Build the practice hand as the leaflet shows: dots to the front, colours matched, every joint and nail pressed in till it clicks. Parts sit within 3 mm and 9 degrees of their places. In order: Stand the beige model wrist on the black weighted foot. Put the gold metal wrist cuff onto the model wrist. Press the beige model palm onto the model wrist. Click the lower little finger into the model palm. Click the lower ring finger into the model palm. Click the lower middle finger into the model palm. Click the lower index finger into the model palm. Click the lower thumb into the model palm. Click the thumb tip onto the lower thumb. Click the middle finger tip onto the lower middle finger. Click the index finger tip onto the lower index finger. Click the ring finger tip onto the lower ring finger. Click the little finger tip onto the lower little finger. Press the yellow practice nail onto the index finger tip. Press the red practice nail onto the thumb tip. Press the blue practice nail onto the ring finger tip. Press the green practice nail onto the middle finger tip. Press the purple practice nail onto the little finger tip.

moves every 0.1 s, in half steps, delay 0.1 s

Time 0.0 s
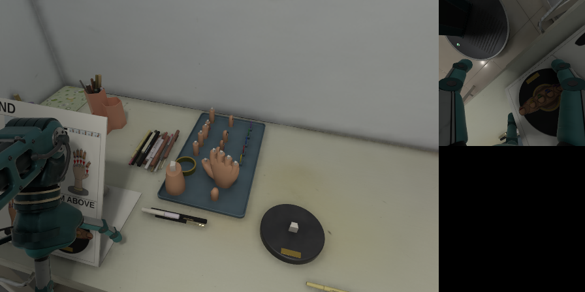C542 R437628310500600500495500600148t500416653i573542653m427542653e439543268

hold
R503498500503498500500t500506500i495497500m505497500
R508494500506492500500t500512500i490494500m510494500
R521486500513484499500t500511500i490494500m510494500
R534478502520476498500t500509500i491495500m509495500
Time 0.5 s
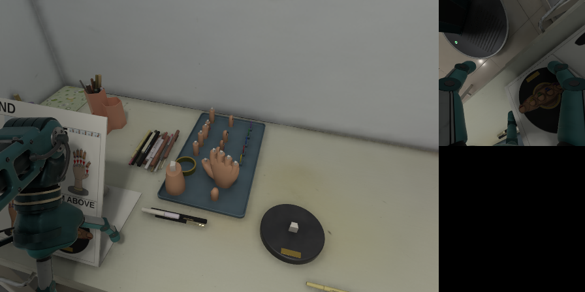C542 R438627311500600503491497600134t500425653i565538653m435538653e439543266

R545470503524464497500t500506500i491495500m509495500
R554462500527454495500t500505500i491495500m509495500
R558458496523446493500t500505500i491495500m509495500
R557456489515442490500t500507500i491495500m509495500
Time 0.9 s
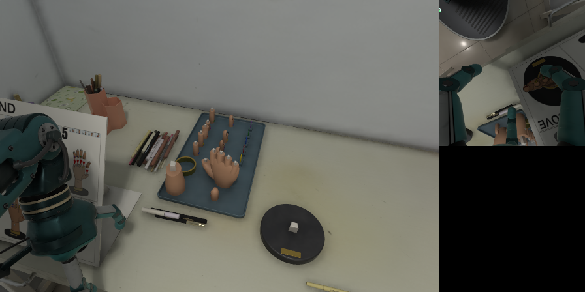C542 R448620311498598520464481591112t500433653i555532653m445532653e440545254

R549454483505440488500t500508500i491495500m509495500
R540456475494440487500t500508500i490494500m510494500
R529458469487440488500t500508500i490494500m510494500
R519462464481440490500t500508500i490494500m510494500
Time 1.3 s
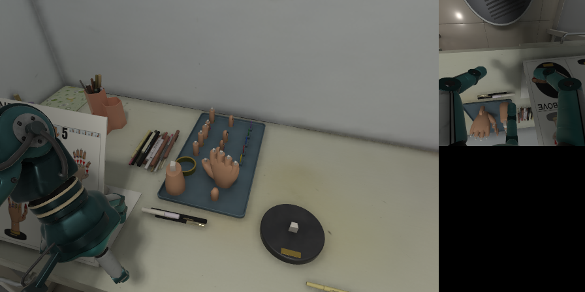C542 R458611307496598520428484567090t500442653i544525653m456525653e439545243

R508464466478440493500t500508500i496497500m504497500
R498464467478440496500t500509500i496498500m504498500
R487466474480442499500t500503499m502499499
R479468479480442502500t500510498i485491496m515491496
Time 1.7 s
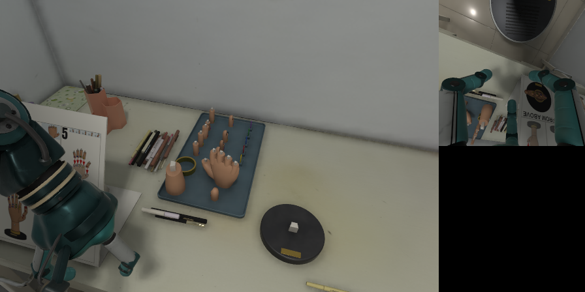C542 R459603300495600503405494532072t500453653i537521653m463521653e439545239

R475472484483446505500t500503500i499500500m501500500
R474476489486454505500t500504500i502501500
R478482493491466505500t500501501
R486488496494478502500
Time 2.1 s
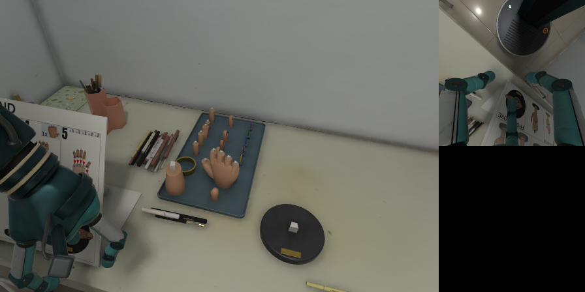C542 R454597297494599490400494497064t500458652i534519652m466519652e439545236

R493494498497488503500
hold
hold
hold
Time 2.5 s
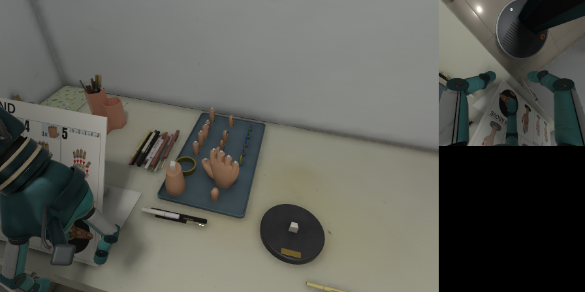C542 R452596296494599487401492489065t500459653i535520652m465520653e440545236

B500500495
B500500482
B500500463
B500500447
R503500500 B500500437
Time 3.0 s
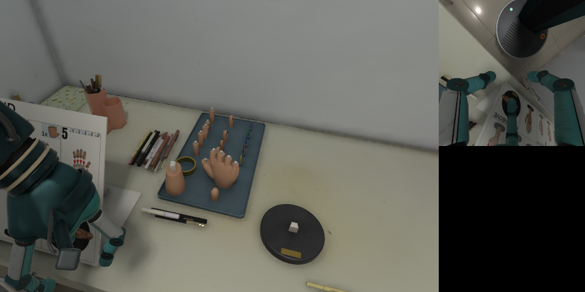C542 R456596295493599488400492495065t500459653i535520652m465520653e440545236

B500500432
B500500434
B500500442
B500500456
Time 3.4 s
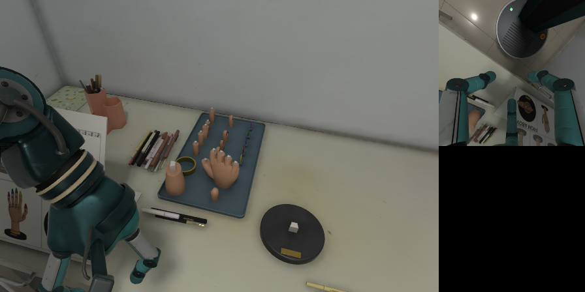C542 R468596291491599489401492513065t500459653i535520652m465520653e442545236

B500500473
B502500490
R497500501 B508500499
B519500502
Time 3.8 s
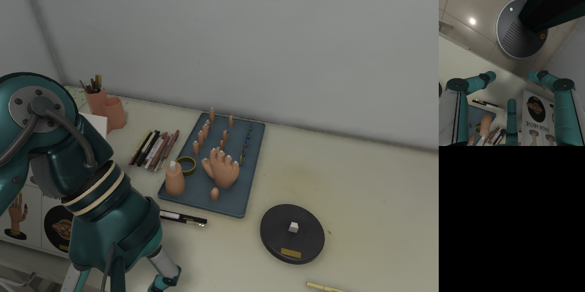C542 R474596289490599490403492522065t500459653i535520652m465520653e442545236

B532500501
B543500500
B552500500
B559500500
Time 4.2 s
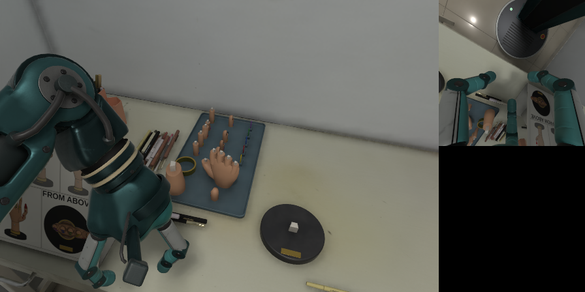C542 R477596299490599491403492522065t500459653i535520652m465520653e446545247

B565500500
B569500499
B570500499
B568500499
